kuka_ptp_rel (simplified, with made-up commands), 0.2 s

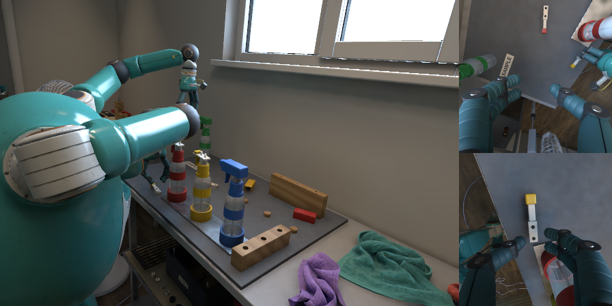R joints 116 -10 -82 69 -87 80 -83, 286 263 74, 11 0 -99, 99 10 11, 26, tips 0 -23 145, 12 20 147, -12 21 147. L joints 105 89 -70 91 -72 107 -115, 439 399 306, -1 1 -100, -80 -60 0, 41, tips 0 29 145, 12 -29 147, -12 -29 146. Torso joints 473. Base. Camera 85 -706 510, 44 85 -31, 90 -43 8

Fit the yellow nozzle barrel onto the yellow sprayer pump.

R: PTP_REL {A1 -0.10, A2 -0.05, A3 -0.10, A4 -0.04, A5 -0.07, A6 -0.08, A7 0.00}
R: GRIP(22.1)
R: SET_thumb({thumb_x 0.0, thumb_y 2.2, thumb_z -0.6})
R: SET_index({index_x 0.0, index_y -3.0, index_z -0.6})
R: SET_middle({middle_x 0.0, middle_y -2.8, middle_z -0.6})
L: GRIP(41.7)
